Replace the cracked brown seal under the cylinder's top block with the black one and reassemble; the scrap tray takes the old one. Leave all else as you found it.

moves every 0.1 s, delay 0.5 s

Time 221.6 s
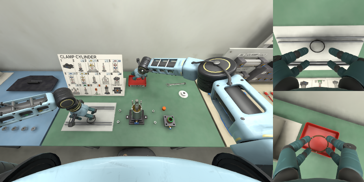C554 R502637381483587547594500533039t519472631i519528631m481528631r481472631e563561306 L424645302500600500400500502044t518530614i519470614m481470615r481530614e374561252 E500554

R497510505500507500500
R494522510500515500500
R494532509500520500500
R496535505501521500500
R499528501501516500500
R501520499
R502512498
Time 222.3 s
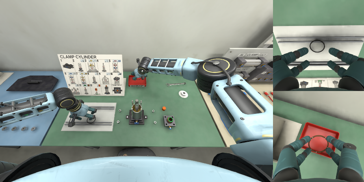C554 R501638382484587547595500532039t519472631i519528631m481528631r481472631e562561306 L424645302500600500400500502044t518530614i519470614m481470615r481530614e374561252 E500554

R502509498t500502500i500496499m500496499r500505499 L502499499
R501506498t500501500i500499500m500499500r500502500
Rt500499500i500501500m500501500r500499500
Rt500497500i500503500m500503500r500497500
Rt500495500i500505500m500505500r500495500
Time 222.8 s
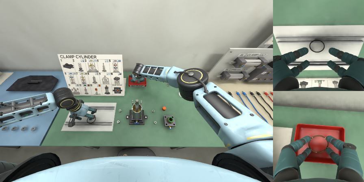C554 R500650384496587549600500509039t519472631i519528631m481528631r481472631e549571304 L424645302500600500400500502044t518530614i519470614m481470615r481530614e374561252 E500554

Rt500494500i500506500m500505500r500494500
Rt500496500i500504500r500496500
Rr500498500
hold
hold
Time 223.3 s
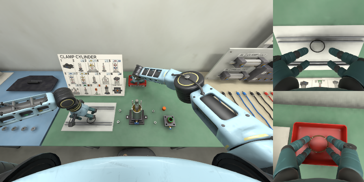C554 R500653384496587550600500508043t519471631i519530631m481530631r481470631e547573303 L424645302500600500400500502044t518530614i519470614m481470615r481530614e374561252 E500554

R501487499
R501475499
R501460499
R501455498
R501465498
R501480498
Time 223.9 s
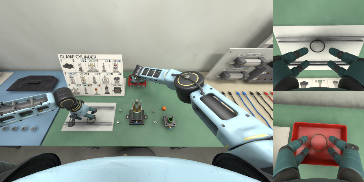C554 R500653384496587550600500508053t519465631i519534631m481534631r481466631e547573303 L424645302500600500400500502044t518530614i519470614m481470615r481530614e374561252 E500554

hold
R502497499
hold
hold
B495500500
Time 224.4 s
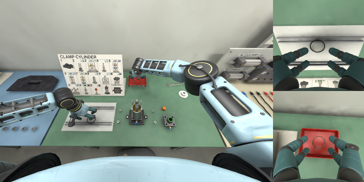C554 R500639384496586550600500508053t519465631i519534631m481534631r481466631e552564306 L424645302500600500400500502044t519530614i519470614m481470615r481530614e374561252 E500554

B483500500
B469500500
B463500500
B467500500
R501499498 B481500500
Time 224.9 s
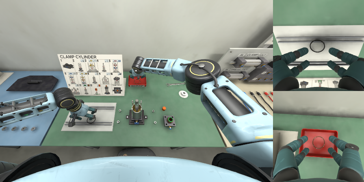C554 R500638384496587550600500508053t519465631i519534631m481534631r481466631e553563306 L424645302500600500400500502044t519530614i519470614m481470615r481530614e374561252 E500554

L501502506499500500500
hold
hold
hold
hold
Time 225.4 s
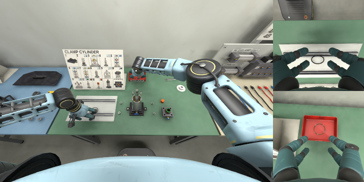C554 R500636385496586551600500508053t519465631i519534631m481534631r481466631e554563310 L424644303500600501400500502044t519530614i519470614m481470615r481530614e374561255 E500554

hold
hold
hold
hold
hold
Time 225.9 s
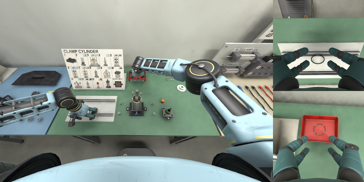C555 R500638384496587550600500508053t519465631i519534631m481534631r481466631e553563305 L424645302500600500400500502044t519530614i519470614m481470615r481530614e374561251 E500554

hold
hold
R515493480495501500500t500498500i500503500m500503500r500497500 L501499514
R529488462490502499500t500486500i500514500m500514500r500486500 L501499530
R540483447486502499500t500485500i500515500m500515500r500485500 L501499541
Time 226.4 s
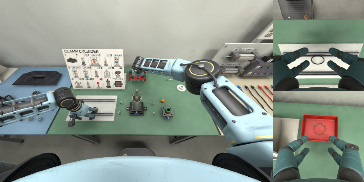C555 R500638384496587550600500508053t519465631i519534631m481534631r481466631e553563305 L424645302500600500400500502044t519530614i519470614m481470615r481530614e374561252 E500554

R544481442484503499500 L502498542
R545481439482503499500 L502498530
R544483439482503499500 L501499516
R544490438482503499500
R545497438482503500500
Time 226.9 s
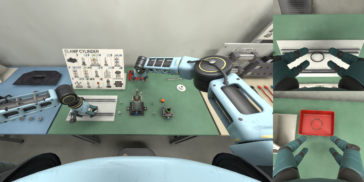C554 R505636377497589545600500506068t519457631i519541631m481541631r481459631e560560306 L424645308500600500400500502044t519530614i519470614m481470615r481530614e375561255 E500554

R545506438482503500500e544496478
R545513440482503500500
R544519440483502499500
R543522440486502499500
R543523440
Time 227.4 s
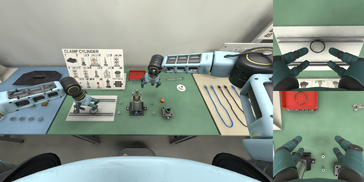C554 R523630353499597524600500503083t519450631i519549631m481550631r481451631e583550302 L423645318500600500400500502044t519530614i519470614m481470615r481530614e377562263 E500554

R541522443495501500500
R529515458
R516508475
hold
R501501497
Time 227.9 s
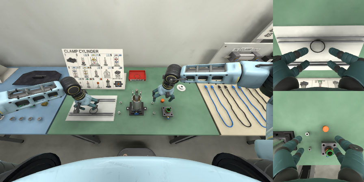C554 R539635331500600505600500500083t519450631i519550631m481550631r481450631e600550292 L423644318500600500400500502044t519530614i519470614m481470615r481530614e377562263 E500554

hold
hold
hold
hold
hold
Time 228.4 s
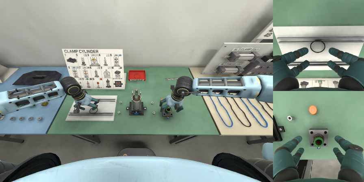C554 R550641316500600501600500499083t519450631i519550631m481550631r481450631e611553282 L423644318500600500400500502044t519530614i519470614m481470615r481530614e377562263 E500554

hold
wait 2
R500500499 L500499499
hold
L499500499
hold
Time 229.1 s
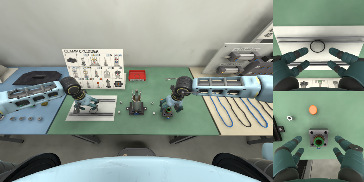C554 R550641316500600500600500499083t519450631i519550631m481550631r481450631e611553282 L423644318500600500400500502044t519530614i519470614m481470615r481530614e377562263 E500554

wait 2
L502509500494500500500
L502518501488500500500
L503526502484501501500
L503528502484501501500e520511532
L503527499489500500500e516509524
L501523496494500500500
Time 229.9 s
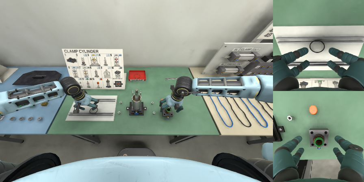C554 R550641316500600500600500499083t519450631i519550631m481550631r481450631e611553282 L423645318500600500400500502044t519530614i519470614m481470615r481530614e377562263 E500554

L500517495
L500511496
L500507497
L500505498
hold
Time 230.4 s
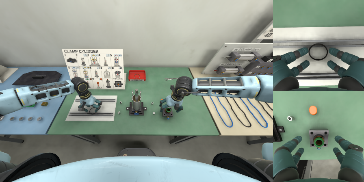C555 R550641316500600500600500499083t519450631i519550631m481550631r481450631e611553282 L424655318500598480400500502044t519530614i519470614m481470614r481530614e383566273 E500554

Lt500496497i500503497m500504497r500496497
hold
Lt500497497i500503497m500503497r500497497
Lt500497498i500503498m500500499r500497498
Lt500497498i500503498m500499501r500497498
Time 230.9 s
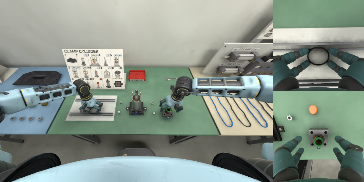C554 R550641316500600500600500499083t519450631i519550631m481550631r481450631e610553283 L424659318499598480400500502043t519530614i519470614m481470614r481530614e384567275 E500554

Lt500496499i500504499r500500501
Lt500496499i500504499
Lt500499499i500501499m500502499r500498499
Lt500498498i500504498m500505498r500495497
Lt500497498i500505497r500494497
L500499499m500505498r500495498
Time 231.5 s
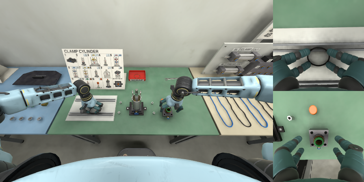C554 R550641316500600500600500499083t519450631i519550631m481550631r481450631e611553282 L424660317500598480400500502032t519524609i519476609m481474611r481526610e384568275 E500554

L500495499
L500491499
L500488499
L500488499
L500488499
L500486499
L501482499
L500482499
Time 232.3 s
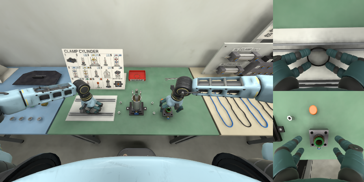C554 R550641316500600500600500499083t519450631i519550631m481550631r481450631e611553282 L424659317500598479400500502032t519524609i519476609m481475610r481525610e384567275 E500554

hold
L500494499
hold
hold
hold
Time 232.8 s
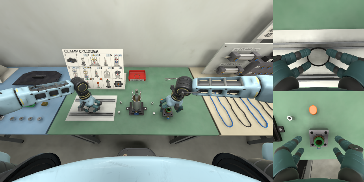C554 R550641316500600500600500499083t519450631i519550631m481550631r481450631e611553282 L424653317499598480400500502032t519524609i519476609m481475610r481525610e383565273 E500554

L504475499502494500500
L507451499503488500500
L509432499504484500500
L510427498504482501500
L511425499504482501500e493479490
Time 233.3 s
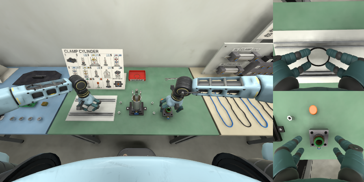C554 R550641316500600500600500499083t519450631i519550631m481550631r481450631e611553282 L424650317499598480400500502032t519524609i519476609m481475610r481525610e382564273 E500554

L511425499504482501500e496480492
L510425499504482501500e498479495
L513427499504482501500
L527439500503481502500
L543454501503481502500
